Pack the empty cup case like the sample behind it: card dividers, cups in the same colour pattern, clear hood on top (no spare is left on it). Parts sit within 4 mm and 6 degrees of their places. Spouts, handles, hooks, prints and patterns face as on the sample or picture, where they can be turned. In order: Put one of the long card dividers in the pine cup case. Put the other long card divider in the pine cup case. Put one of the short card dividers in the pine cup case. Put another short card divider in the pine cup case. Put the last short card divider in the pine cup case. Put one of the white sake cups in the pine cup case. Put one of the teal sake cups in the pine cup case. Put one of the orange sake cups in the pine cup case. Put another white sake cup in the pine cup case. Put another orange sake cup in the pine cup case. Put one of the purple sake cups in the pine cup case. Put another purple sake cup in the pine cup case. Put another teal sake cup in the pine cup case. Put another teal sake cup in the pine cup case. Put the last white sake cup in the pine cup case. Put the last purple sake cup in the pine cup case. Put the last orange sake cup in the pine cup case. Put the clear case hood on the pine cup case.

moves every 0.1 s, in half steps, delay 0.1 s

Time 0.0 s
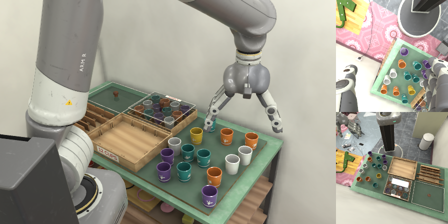C531 R545615424500600500403500524152t500408676i530590678m500590678r470590678e469506375

hold
B500500503
B500500509
B500500519
B500500529
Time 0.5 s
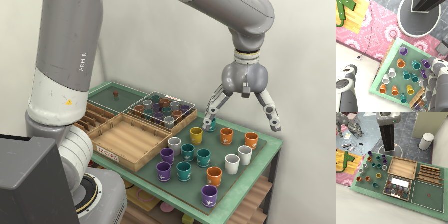C531 R543615427500600500402500521152t500408676i530590678m500590678r470590678e468506375

R498500502 B500500538
B500500545
B500500552
B500500559
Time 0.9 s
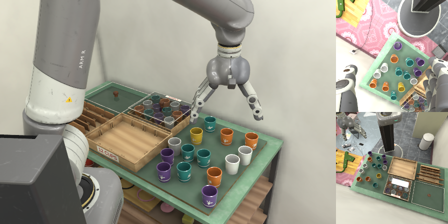C531 R534616439500600500400500510152t500408676i530590678m500590678r470590678e466506379

B500500566
R498500502 B500500570
B500500574
B500500577
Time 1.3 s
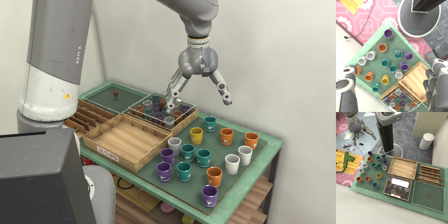C531 R514616458500600500401500489152t500408676i530590678m500590678r470590678e461506384

B500500578
B500500579
B500500578
B500500577
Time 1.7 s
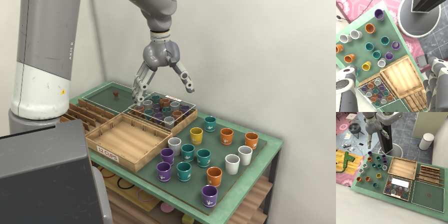C531 R487616474500600500406500465152t500408676i530590678m500590678r470590678e454506390

B500500574
B500500570
B500500565
B500500560
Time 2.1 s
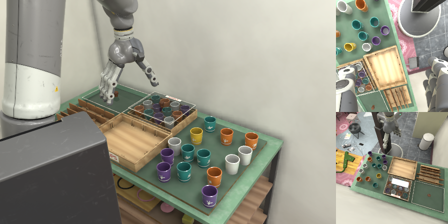C531 R457616483500600500418500443152t500408676i530590678m500590678r470590678e444506394

B500500553
R502498500 B500500545
B500500537
R502500500 B500500529
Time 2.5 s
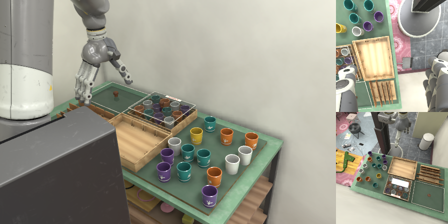C531 R438615485500600500427500432152t500408676i530590678m500590678r470590678e439506395

B500500520
R502500500 B500500510
B504500502
R502500500 B514500499
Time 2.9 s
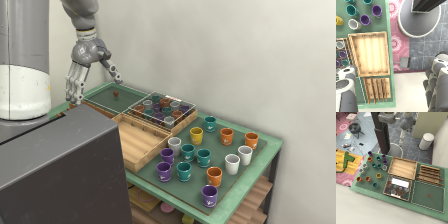C531 R434615485500600500430500429152t500408676i530590678m500590678r470590678e437506395

B528500499
B542500500
B552500500
B556500500
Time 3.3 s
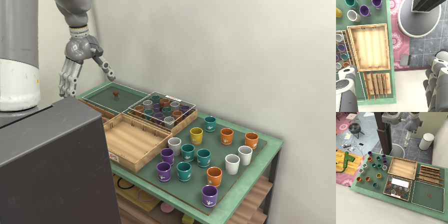C531 R421615497500600500430500429152t500408676i530590678m500590678r470590678e425506407

B556500499
B552500500
B543500500
B531500500
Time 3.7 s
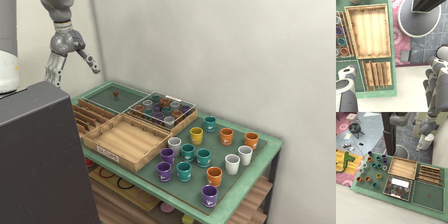C531 R405616514500600500430500429152t500408676i530590678m500590678r470590678e409506423

B517500500
B505500498
B500500491
B501500482
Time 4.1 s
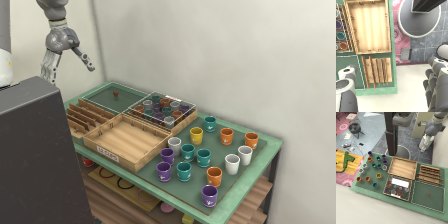C531 R404615516500600500429500430152t500408676i530590678m500590678r470590678e406506426

B504500472
R500500502 B506500463
R502500500 B507500455
B508500447
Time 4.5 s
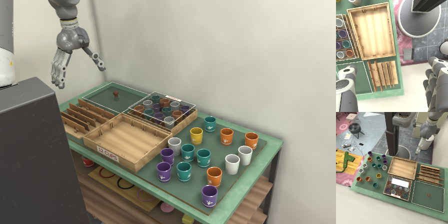C531 R414615518500600500423500436152t500408676i530590678m500590678r470590678e408506427

B509499441
R500500500 B509499435
B510499431
R502500498 B511499426
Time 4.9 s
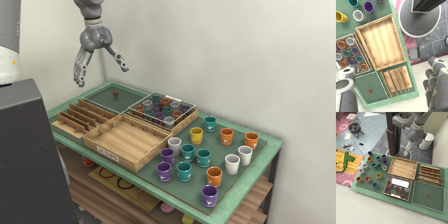C531 R439615516500600500411500455152t500408676i530590678m500590678r470590678e413506429

B511499424
B511499422
B512499422
B512499422
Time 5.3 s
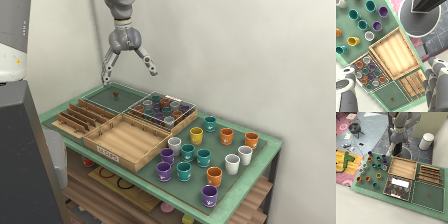C531 R466615507500600500403500478152t500408676i530590678m500590678r470590678e420506429

B511499424
B510499427
B510499432
B510499437
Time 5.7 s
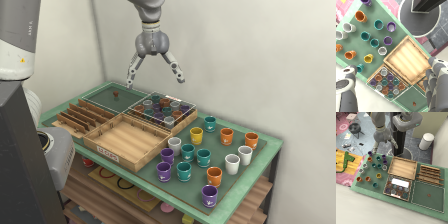C531 R488615494500600500400500500152t500408676i530590678m500590678r470590678e426506428

B509499442
B507499449
B506499457
B505499465
